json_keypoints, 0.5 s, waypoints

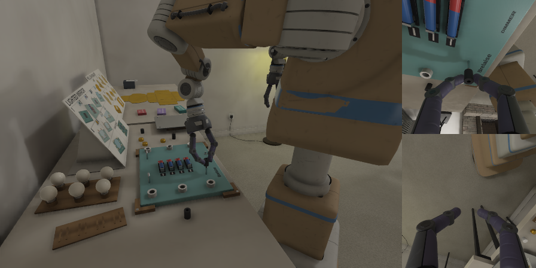R 237 -386 171, 0 0 -100, 31 95 0, 29, tips 0 -23 146, 0 23 147. L 297 95 76, -35 13 -93, -35 -93 1, 12, tips 0 14 146, 0 -14 145. Base. Camera -23 611 425, 51 -77 -39, -83 -56 1
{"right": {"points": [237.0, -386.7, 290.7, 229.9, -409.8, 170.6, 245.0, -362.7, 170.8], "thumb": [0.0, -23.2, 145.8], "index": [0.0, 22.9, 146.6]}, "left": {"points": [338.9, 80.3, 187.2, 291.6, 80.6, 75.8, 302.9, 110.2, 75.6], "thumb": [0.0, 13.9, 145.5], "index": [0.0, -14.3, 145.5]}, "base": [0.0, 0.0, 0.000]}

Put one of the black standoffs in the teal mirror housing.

{"right": {"points": [237.2, -386.7, 290.6, 230.0, -409.8, 170.5, 245.1, -362.8, 170.7], "thumb": [0.0, -23.6, 145.6], "index": [0.0, 23.1, 146.2]}, "left": {"points": [339.6, 79.9, 158.4, 294.5, 85.5, 46.9, 301.7, 104.7, 46.8], "thumb": [0.0, 2.1, 140.9], "index": [0.0, 2.9, 138.2]}, "base": [0.0, 0.2, 0.000]}
